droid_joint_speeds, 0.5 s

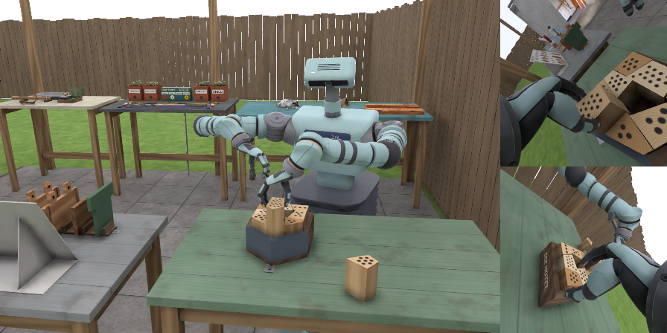R joints 75 78 -46 120 120 -55 6, 478 -121 1017, 10 24 -96, 38 89 26, 52, tips 13 7 104, 18 72 105, 3 71 105. L joints 99 34 -59 56 128 -85 -9, 642 18 996, -1 1 -100, -28 96 1, 43, tips 13 -11 105, 18 -66 105, 3 -68 105. Torso joints 178. Base. Camera 1733 525 1491, -84 -46 -30, -47 88 -2

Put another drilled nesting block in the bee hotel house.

[0.00, 0.00, 0.00, 0.00, 0.00, 0.00, 0.00, 0.34, 0.000, 0.000, 0.000, 0.000, 0.000, 0.000, 0.000, 0.000, 0.000, -0.15, -0.03, 0.00, 0.04, -0.13, 0.14, -0.09, 0.64, 0.000, 0.000, 0.000, 0.000, 0.000, 0.000, 0.000, 0.000, 0.000, 0.000, 0.000, 0.000, 0.000]
